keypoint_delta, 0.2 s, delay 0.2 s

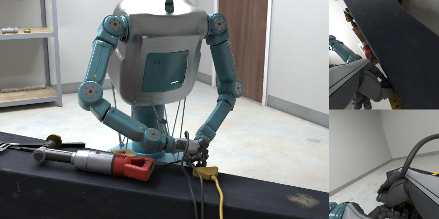R 147 638 1706, 58 45 67, 78 -10 -61, 2, tips 16 36 125, 22 50 125, 6 57 127. L 135 700 1679, 31 30 -90, 93 9 34, 11, tips 15 -29 124, 15 -65 125, 6 -45 62. Camera 1101, 0 27 96, 100 0 0

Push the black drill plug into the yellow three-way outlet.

R499504500502502497495503502t505540478i496476487m499482490 L499500501490500496511502504t500486496i502516496m500500500
